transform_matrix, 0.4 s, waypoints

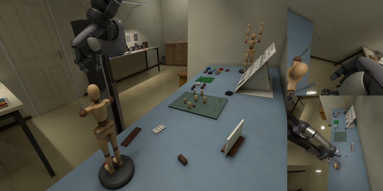R 209 -579 1077, 6 -3 -100, -93 -38 -4, 11, tips 13 23 104, 13 56 105, 5 36 61, -9 34 55. Base. Camera 432 -922 1143, -22 89 -40, 98 19 -12
matrix: 0.375 -0.925 0.058 0.209 -0.926 -0.377 -0.026 -0.579 0.046 -0.044 -0.998 1.077; gripper: 0.011; thumb: 0.013 0.023 0.104; index: 0.013 0.056 0.105; middle: 0.005 0.036 0.061; ring: -0.009 0.034 0.055
base: 0.000 0.000 0.000

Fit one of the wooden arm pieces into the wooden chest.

matrix: 0.634 -0.770 0.064 0.296 -0.771 -0.637 -0.020 -0.470 0.057 -0.037 -0.998 1.017; gripper: 0.014; thumb: 0.013 0.021 0.105; index: 0.013 0.058 0.106; middle: 0.005 0.036 0.062
